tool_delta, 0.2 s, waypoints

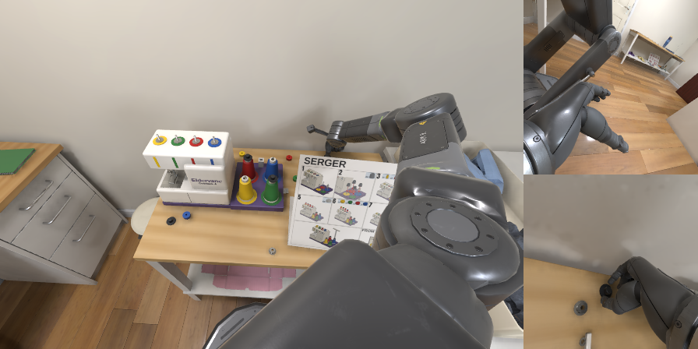R 301 642 667, 0 100 0, 43 0 90, 16, tips 15 25 125, 15 68 125, 7 43 74, -10 40 66, -21 39 59. L -219 879 -345, 12 47 -88, -99 3 -12, 96, tips 15 12 123, 21 -106 124, 4 -106 125, -13 -107 122, -28 -104 102. Base. Head -37 49. Camera 1419, 1 76 65, 100 -1 0

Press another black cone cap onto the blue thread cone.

R499500502500500500500t500500499i500500500m500500500r500500500l500500499 L500500500 B500500500
